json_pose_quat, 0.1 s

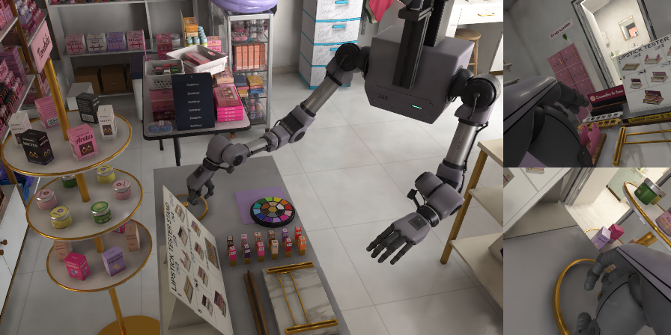R 589 -493 52, -2 -1 -100, 96 -29 -2, 16, tips 15 25 108, 23 68 109, 5 44 74, -11 40 66, -27 37 59. L 571 188 222, 43 -34 -84, -86 13 -49, 96, tips 15 12 123, 26 -105 124, 5 -106 125, -16 -106 122, -40 -102 103. Base. Camera 1460 426 1102, -64 -50 -58, -62 79 0
{"right": {"position": [0.589, -0.493, 0.052], "rotation": [0.002, -0.804, -0.594, 0.012], "gripper": 0.016, "thumb": [0.015, 0.025, 0.108], "index": [0.023, 0.068, 0.109], "middle": [0.005, 0.044, 0.074], "ring": [-0.011, 0.040, 0.066], "little": [-0.027, 0.037, 0.059]}, "left": {"position": [0.571, 0.188, 0.222], "rotation": [0.067, -0.598, 0.749, -0.277], "gripper": 0.096, "thumb": [0.015, 0.012, 0.123], "index": [0.026, -0.105, 0.124], "middle": [0.005, -0.106, 0.125], "ring": [-0.016, -0.106, 0.122], "little": [-0.040, -0.102, 0.103]}, "base": [0.000, 0.000, 0.000]}

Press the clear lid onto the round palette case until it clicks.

{"right": {"position": [0.609, -0.539, 0.050], "rotation": [-0.001, -0.853, -0.522, 0.003], "middle": [0.005, 0.043, 0.073], "ring": [-0.012, 0.040, 0.065]}, "left": {"position": [0.570, 0.188, 0.222]}}
